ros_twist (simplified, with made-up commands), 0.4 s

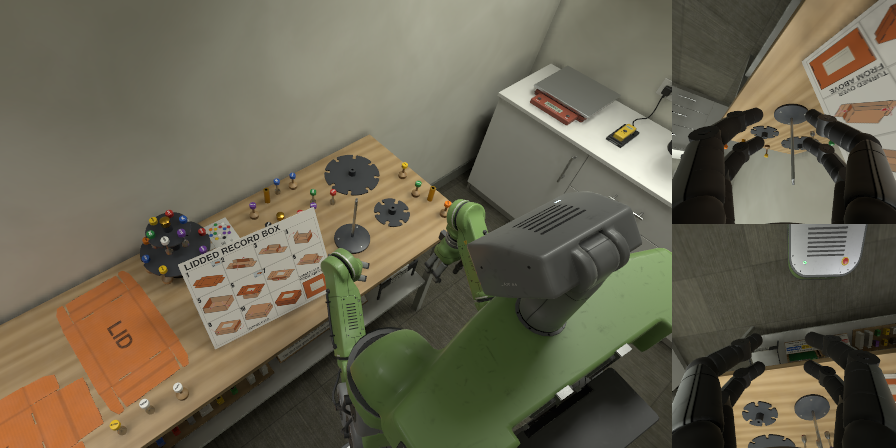R 373 -265 191, 0 0 -100, 0 100 0, 46, tips 18 -31 146, 18 31 147, -18 31 147, -18 -31 147. L 520 -26 182, 39 -39 -83, 70 71 0, 45, tips 18 31 146, 18 -31 147, -18 -31 147, -18 31 147. Base. Camera -66 409 1324, 51 -34 -79, -50 -86 4

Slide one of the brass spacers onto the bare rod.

right_twist: {linear: {x: 0.002, y: -0.001, z: -0.001}, angular: {x: 0.00, y: 0.00, z: 0.00}}
right_gripper: {position: 0.046}
right_thumb: {thumb_x: 0.000, thumb_y: 0.000, thumb_z: 0.000}
right_index: {index_x: 0.000, index_y: 0.000, index_z: 0.000}
right_middle: {middle_x: 0.000, middle_y: 0.000, middle_z: 0.000}
right_ring: {ring_x: 0.000, ring_y: 0.000, ring_z: 0.000}
left_twist: {linear: {x: 0.002, y: -0.001, z: -0.001}, angular: {x: 0.00, y: 0.00, z: 0.00}}
left_gripper: {position: 0.046}
left_thumb: {thumb_x: 0.000, thumb_y: 0.000, thumb_z: 0.000}
left_index: {index_x: 0.000, index_y: 0.000, index_z: 0.000}
left_middle: {middle_x: 0.000, middle_y: 0.000, middle_z: 0.000}
left_ring: {ring_x: 0.000, ring_y: 0.000, ring_z: 0.000}
cmd_vel: {linear: {x: 0.180, y: -0.224}, angular: {z: -0.197}}
